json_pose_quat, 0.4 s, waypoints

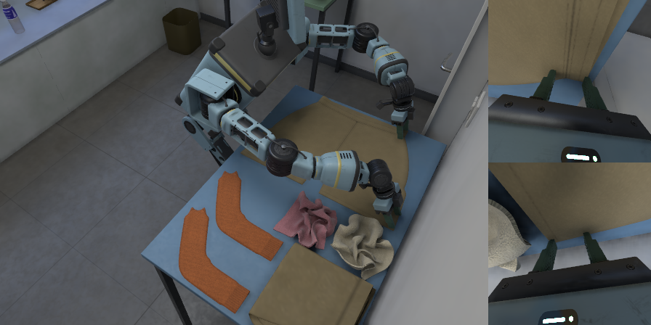R 790 -200 819, 50 0 -87, 0 100 0, 50. L 674 209 824, 31 0 -95, 2 100 0, 50. Base. Camera 766 -1032 1962, -37 51 -77, 83 56 -3
{"right": {"position": [0.790, -0.200, 0.819], "rotation": [0.258, -0.001, 0.966, -0.001], "gripper": 0.050}, "left": {"position": [0.674, 0.209, 0.824], "rotation": [0.158, 0.009, 0.987, 0.000], "gripper": 0.050}, "base": [0.000, 0.000, 0.000]}

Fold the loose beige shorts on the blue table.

{"right": {"position": [0.790, -0.200, 0.813]}, "left": {"position": [0.674, 0.209, 0.817]}}
